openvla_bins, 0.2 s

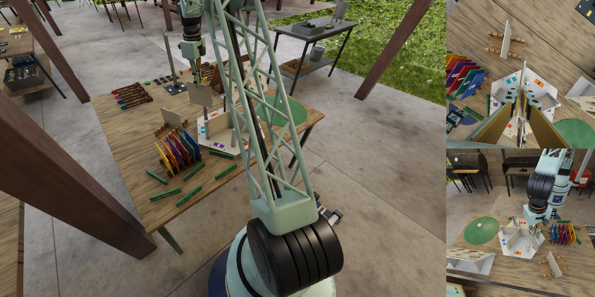R -147 -387 1033, 2 67 74, 42 -68 60, 4. Base. Camera 848, 0 -67 -74

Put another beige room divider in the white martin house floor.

162 124 121 128 127 125 0 128 128 128
